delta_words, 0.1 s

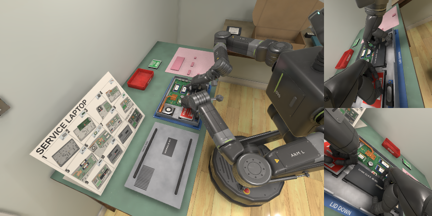R 181 681 705, -1 100 1, -93 -1 36, 32, tips 16 17 111, 17 82 112, 6 45 63, -10 43 56, -22 42 51. L 136 683 568, -1 100 1, 17 1 -99, 0, tips 18 -37 103, 19 -56 104, 7 -44 71, -10 -41 63, -21 -40 57. Base. Camera 697, -2 76 65, 100 3 0

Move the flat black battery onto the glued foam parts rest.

R left 1 up 9 near 1 tipaway 0 close 15t504537485i505460481m500500500r499501500l500500500 L right 1 down 8 near 3 tipnear 1 open 4t500504503i499495504m500500500r500500501l500500500 B500500500
